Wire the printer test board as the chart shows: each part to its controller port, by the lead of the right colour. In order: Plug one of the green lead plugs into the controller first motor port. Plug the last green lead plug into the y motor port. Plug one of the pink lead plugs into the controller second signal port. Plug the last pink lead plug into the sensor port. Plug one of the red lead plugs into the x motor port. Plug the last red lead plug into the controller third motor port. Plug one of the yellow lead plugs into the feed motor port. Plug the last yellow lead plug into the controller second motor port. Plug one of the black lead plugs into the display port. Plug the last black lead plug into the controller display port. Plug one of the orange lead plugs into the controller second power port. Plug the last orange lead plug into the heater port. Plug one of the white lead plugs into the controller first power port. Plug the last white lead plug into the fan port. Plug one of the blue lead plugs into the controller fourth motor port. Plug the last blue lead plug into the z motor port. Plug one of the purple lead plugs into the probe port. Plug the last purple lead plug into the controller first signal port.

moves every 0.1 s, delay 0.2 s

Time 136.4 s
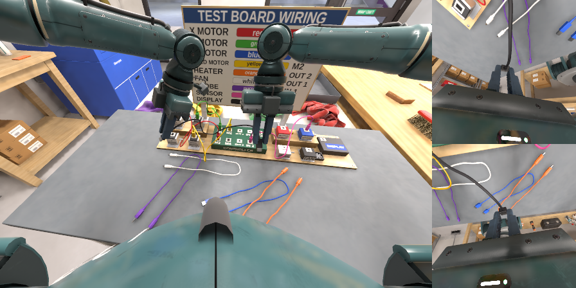C547 R527572318499594467600500497015e591517299 L462571324462590479550501413015e418502300 E500547

B496473487
B497476489
B498479490
B498482491
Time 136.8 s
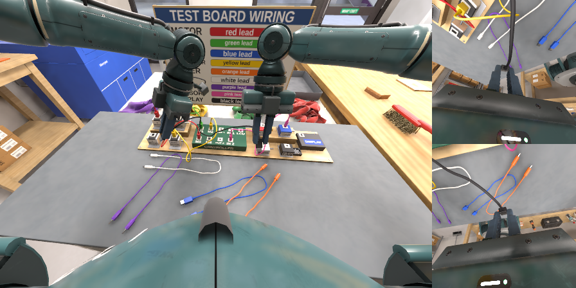C547 R527572318499594467600500497015e593517299 L462571324462590479550501413015e420502300 E500547

L500500500 B498485493
B498489495
B499492496
hold
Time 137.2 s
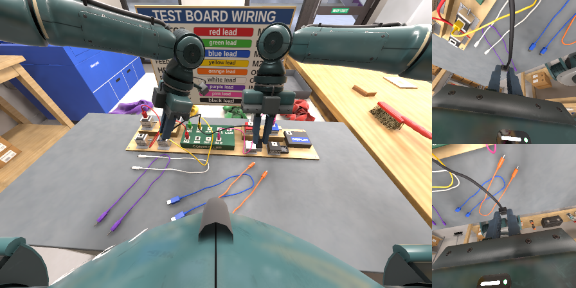C547 R527572318499594467600500497015e593517299 L462571324462590479550501413015e420502300 E500547

hold
hold
hold
hold
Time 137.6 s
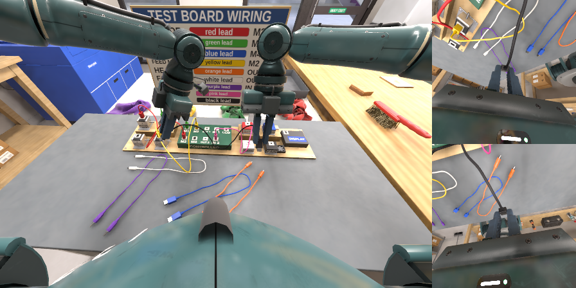C547 R527572318499594467600500497015e593517299 L462571324462590479550501413015e421502300 E500547

hold
hold
R509500502503496500500 L508500501501502497500
R521500504507491500500 L519500503502504494500
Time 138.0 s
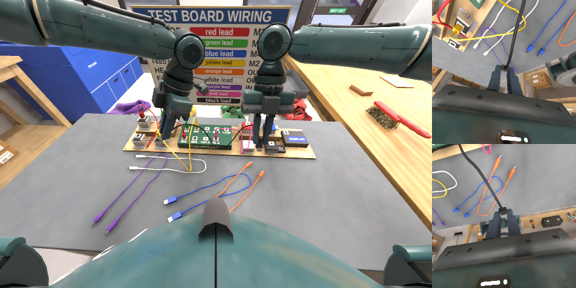C547 R527572318499594467600500497015e593517299 L462571324462590479550501413015e421502300 E500547

R539500507512483502500 L535500505505506489500
R553500509516476503500 L548501507507508485500e512501504
R560499510518473505500 L554502509508510482500e513503505
R560500513519472507500 L553503514508511481500e511507506
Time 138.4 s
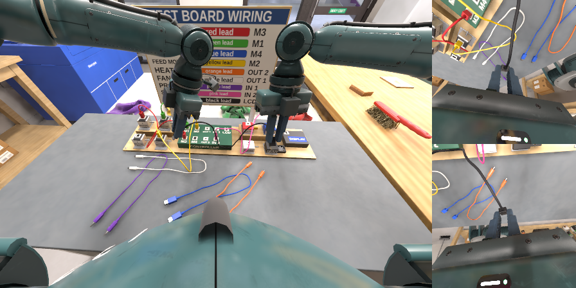C547 R543572321503599484598501521015e606519290 L476571326474596488542500409015e424503301 E500547

R551503522519471509500 L543506526507511480500e505514508
R540508532518471510500 L533510538506511480500e499521509
R528513546516471512500 L525513546505511479500e497528511
R519517556515470515500 L521514551505511479500e497533511
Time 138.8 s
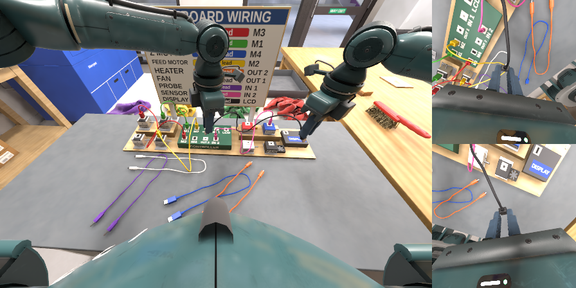C547 R565573331491599511580501560015e623527271 L495574337502600500526500404015e427509305 E500547

R514518560513471517500 L519514552504511480500e502535511
R511519557511471517500 L518515550503511480500e508538511
R507520548510472518500 L515517543502510480500
R503522537508474519500 L511521534502509481500
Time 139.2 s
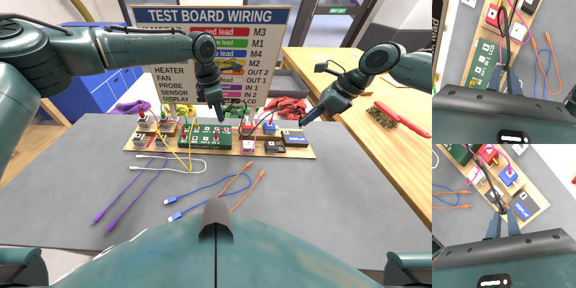C547 R573581355461590518545501589015e621534274 L504579358533595502509499400015e429523310 E500547

R500525525506477517500 L507526523501508483500
R497530514504480514500 L504531514500507486500
R496527507502486509500 L502528507500505491500
R497521503501494505500 L500522503500502496500
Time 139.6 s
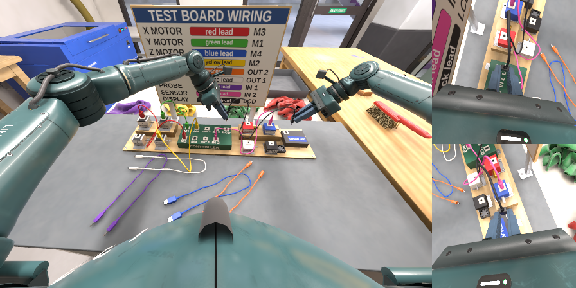C547 R574592367435576507511500599015e611544287 L508590369556583498496500400015e432540311 E500547

R499513501 L499513501
R500507500500500500500 L500506500
R499503500 L500503500
R499502500 L500503500
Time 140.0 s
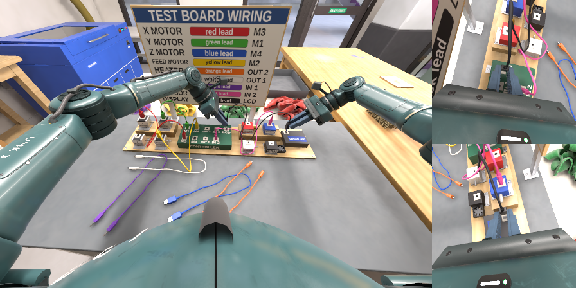C547 R573598368432573504506500600015e608549290 L508597370559581497495500400015e433546311 E500547

R500502500 L500502500
L500501499
hold
hold
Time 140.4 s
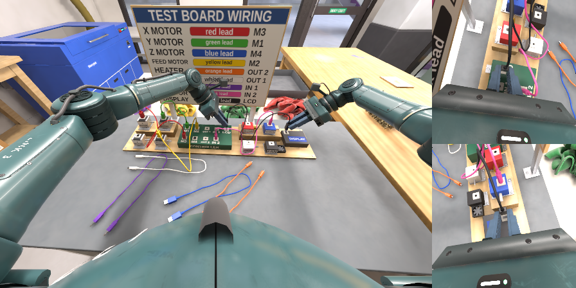C547 R573599368432573504506500600015e607549291 L508598370558581497495500400015e433546311 E500547

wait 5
R501501499 L500500501
R504504499 L500503501
R505507499 L501507500
R503509499 L501509500
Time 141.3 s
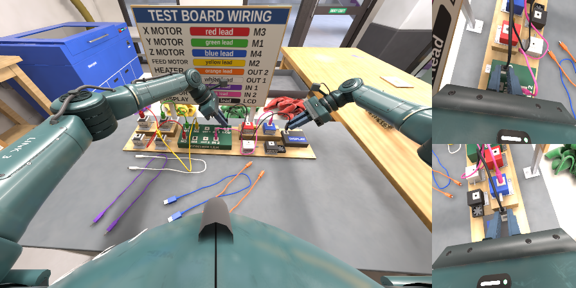C547 R573600367432573504506500600015e608549290 L508598370558581497495500400015e433546311 E500547

R501511500 L501510500
R500514500 L500513500
R500518499 L500517500500500500500
R500522500 L500520501
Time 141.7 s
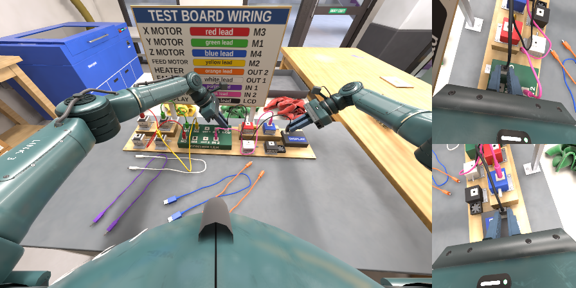C547 R575602368431572505506499600015e607551291 L508601371559581497495500400015e434549311 E500547

R500523500498499498500 L500522501
R500521500 L500520500
R500519500
hold
